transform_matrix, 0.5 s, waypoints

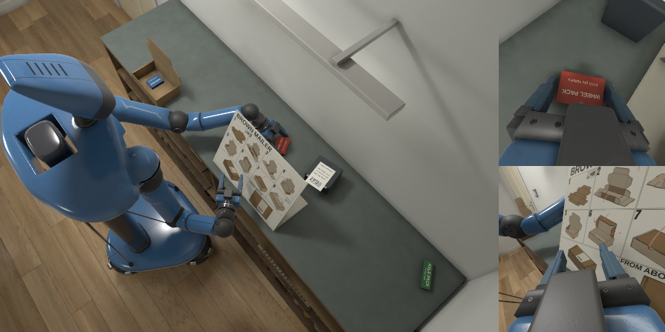R 362 -328 111, 71 70 -9, 71 -71 0, 65. L 658 -298 21, 31 -59 -74, -85 -52 6, 93. Base. Camera 15 -928 1574, 27 36 -89, 78 -62 -2
right matrix: 0.064 0.705 0.706 0.362 0.062 -0.709 0.702 -0.328 0.996 -0.001 -0.089 0.111; gripper: 0.065
left matrix: 0.418 -0.854 0.310 0.658 -0.617 -0.518 -0.592 -0.298 0.666 0.056 -0.743 0.021; gripper: 0.093
base: 0.000 0.000 0.000

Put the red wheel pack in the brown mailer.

right matrix: 0.064 0.705 0.706 0.362 0.062 -0.709 0.702 -0.329 0.996 -0.001 -0.089 0.111
left matrix: 0.418 -0.854 0.310 0.658 -0.617 -0.517 -0.593 -0.297 0.667 0.056 -0.743 0.022; gripper: 0.085
